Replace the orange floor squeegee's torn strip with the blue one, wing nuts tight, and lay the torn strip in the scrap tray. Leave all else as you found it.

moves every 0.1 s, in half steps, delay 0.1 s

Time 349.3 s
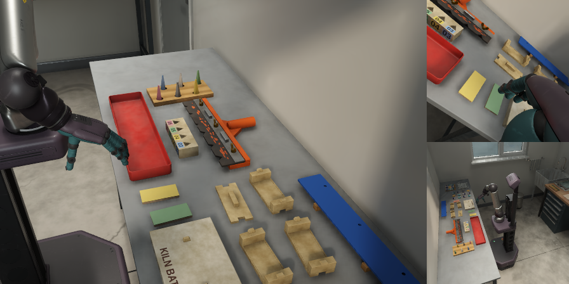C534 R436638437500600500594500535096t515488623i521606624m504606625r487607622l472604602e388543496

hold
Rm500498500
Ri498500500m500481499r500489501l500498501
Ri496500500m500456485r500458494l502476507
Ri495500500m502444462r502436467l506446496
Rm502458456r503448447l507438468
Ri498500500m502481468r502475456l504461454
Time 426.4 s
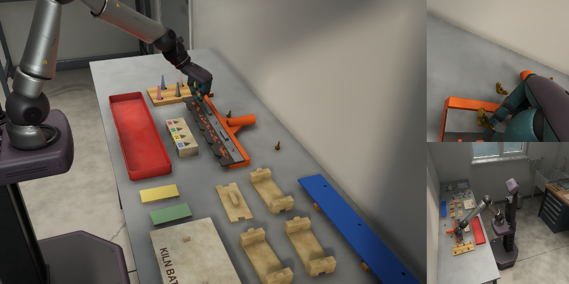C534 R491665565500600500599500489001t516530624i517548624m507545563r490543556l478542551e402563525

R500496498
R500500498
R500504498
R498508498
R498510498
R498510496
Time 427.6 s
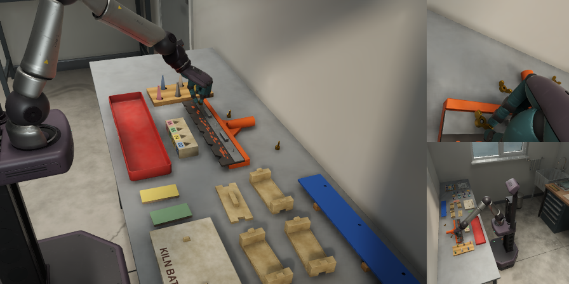C534 R492668565500600500599500489003t516528624i517547624m507545563r490543556l478542551e403564527

Rt500490500i498530498m500498507r500499504l500499503
Rt500497500i499519498m500499509r500498507l501498506
Rt499504501i499506500r500500504l500500503
Rm500501504r500500504l500500503
Rr500500502l500500502
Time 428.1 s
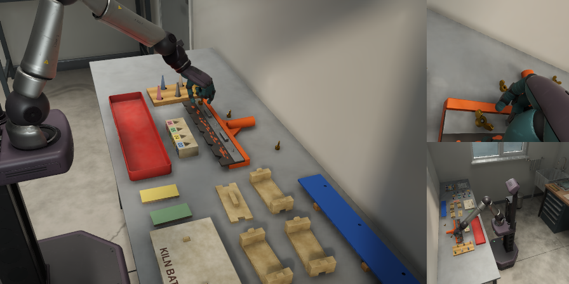C534 R491668565500600500599500489022t515521624i515573625m507543572r490541563l478540556e403564527

Rt500501500r500500502
hold
Rr500499501l500500501
Rm499500501r500499501
hold
Rr500500501l501499501
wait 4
R500498496
hold
hold
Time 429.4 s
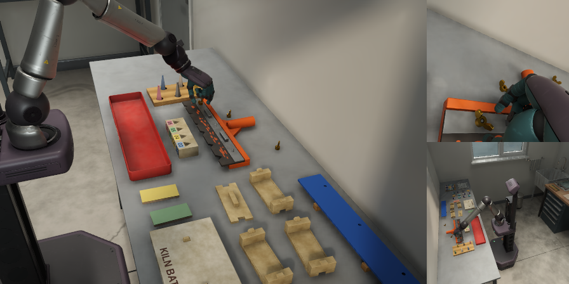C534 R492668565500600500599500489020t515523625i515572625m506544574r490540566l479539560e403564527

hold
R488498516500502500500
R479500534500504500500
R475500544500506500500e500504516
R479500538500506500500e502504516
R481498530500506500500
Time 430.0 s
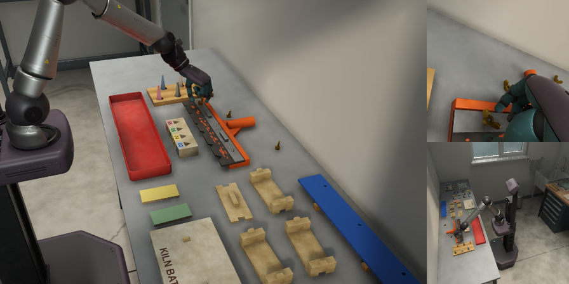C534 R489668570500600500599500487020t515523625i515572625m506544574r490540566l479539560e403564529

R480498522500506500500
R476498516502506500500i500499500
R470500511502506500500
R468500503502506500500i501496500
R468500497500506500500i501494500
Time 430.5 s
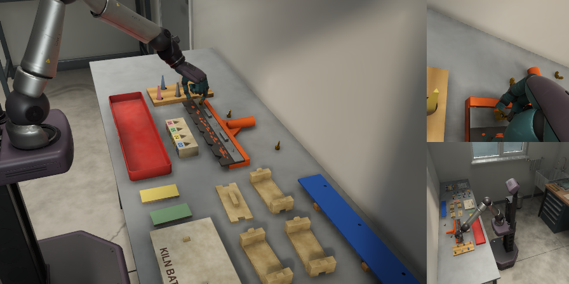C534 R486668573500600500599500483022t515523625i514575626m506544574r490540566l479539560e402564530

R470498487500506500500i501494499
R478498480500506500500i500499500
R484498476500506500500
R491500472500506500500
R499498472500506500500
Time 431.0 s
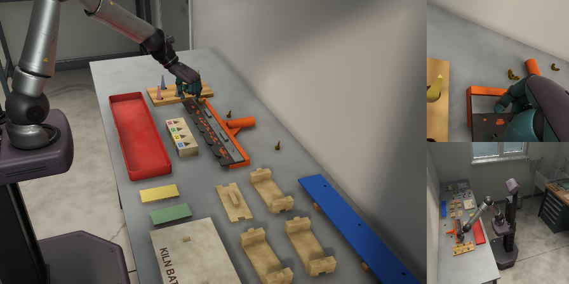C534 R481668572500600500598500480019t515523625i515571626m506544574r490540566l479539560e398563530

R505498470500508500500
R513498474
R518498478500506500500
R522498484500506500500
R526500489500508500500
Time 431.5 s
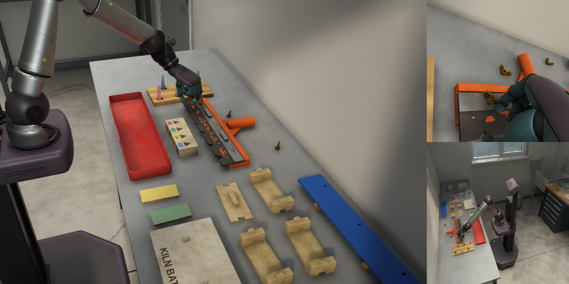C534 R482668567500600500597500475020t515523625i515571626m506544574r490540566l479539560e399562529

R528500497
R528498505500506500500
R524498512500506500500
R520498520500506500500
R514500524500506500500
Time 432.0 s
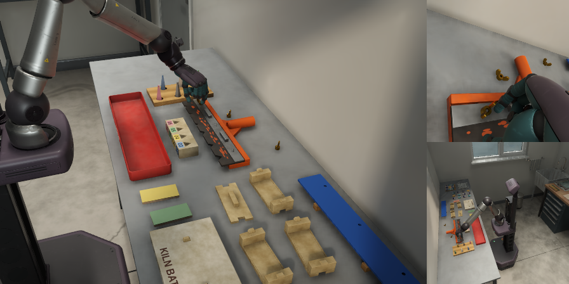C534 R487668567500600500596500471020t515523625i515571626m506544574r490540566l479539560e401564530

R507498528500506500500
R499498528500506500500
R496498524500506500500
R502498506
R510498486t500505500i499494500
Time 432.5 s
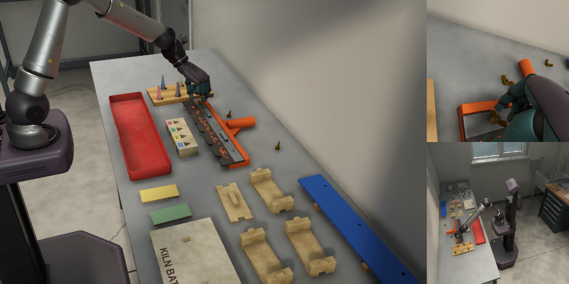C534 R489668572499600500594500467020t515523625i515571626m506544574r490540566l479539560e404566534

R513498460
R509500446t500501500i500497500
R503500454t500506499i501493498m500500499r500500499l500500499
R501498470t500502500i500499500m501500500r499500500l500501500
Rl500501500
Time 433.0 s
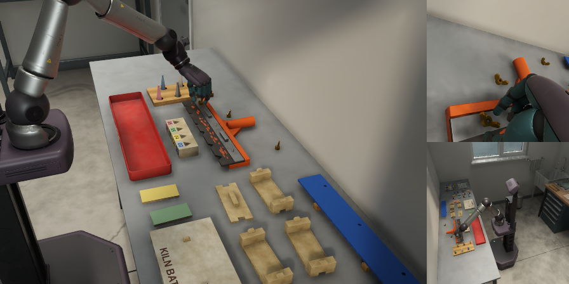C534 R490668566500600500594500466011t515528624i516564625m506544574r490540566l479539559e403565532

Rt500503500i500497500m500500501l500500501
Rt500504500i500494500
Rt500505500i501494500r501500500
Rt500504500i501495500
Rt500504500i501494500
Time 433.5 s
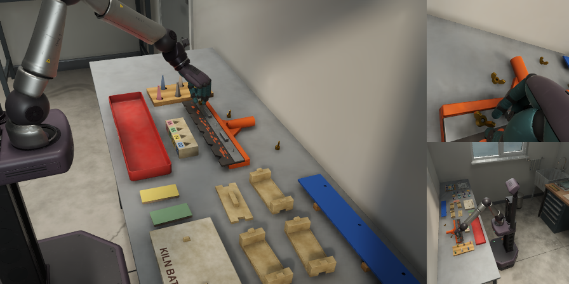C534 R490668565499600500594500466004t515532624i516560626m506544575r490540566l478539560e403565532

Rt500504500i500494500
Rt500504500i500494500
Rt500505500i501495499
Rt500503500i500498500
R500500498502488500500t500504498i501494498m500500499l500500499
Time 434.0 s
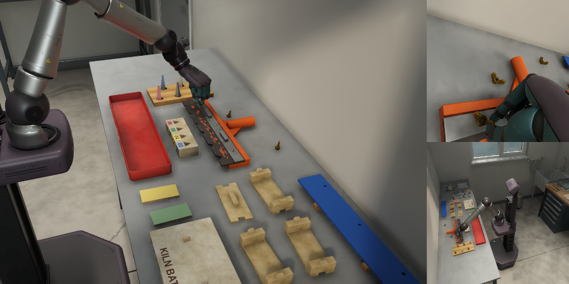C534 R490668565500600500594500466000t515537625i516553626m506544575r490540566l479539560e403565532

R502500498502474500500t501508497i502490497m500500497r500500497l500500497
R504500496500462500500t501511496i502486495l501500497
R504496498500460498500i502488495m500500497
R502490498500468498500t501512496i502488495m500500497r500500497l501501497
R500484498m500500497
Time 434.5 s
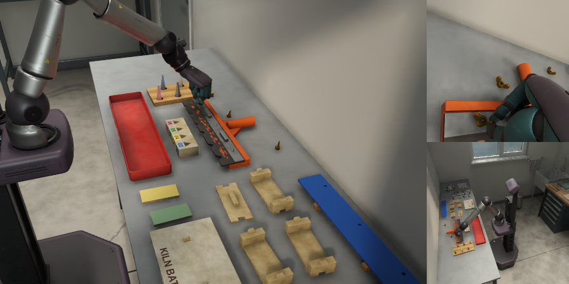C534 R491668565499600500598501481000t515538624i517551626m506544572r491540563l479539557e403564529

R500478498i502488496m500500497r499500497
R498476498t502512496m500500497r499500497l500500498
hold
Rm500500497r500501497l500500498
hold
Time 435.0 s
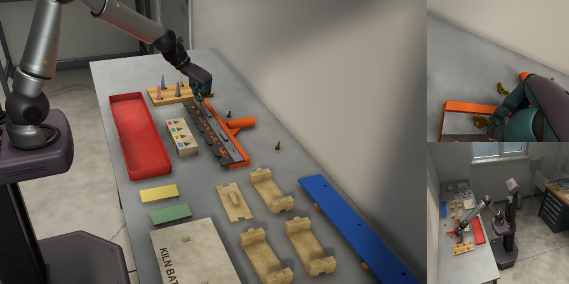C534 R491665566500600500599500490000t515538624i517551626m506544567r490540559l479540554e402563525

Rm500500497r500501498l500501498
hold
hold
R518492504500510500500m500501499r500501499l500501499
R540488511500522500500
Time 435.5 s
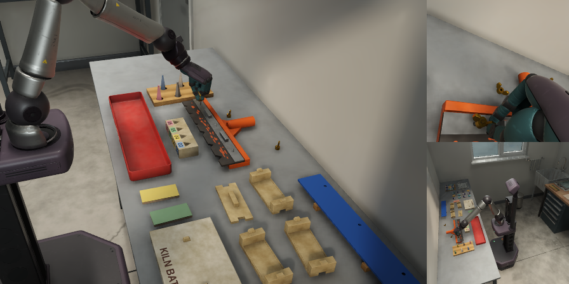C534 R492664565500600500599500489000t515538624i517551626m506544563r490541557l478541551e402563526

R568492521500534500500
R583502526500542500500e569552549
R579524526500544500500e573560557
R564544521500542500500
R540554513500536500500
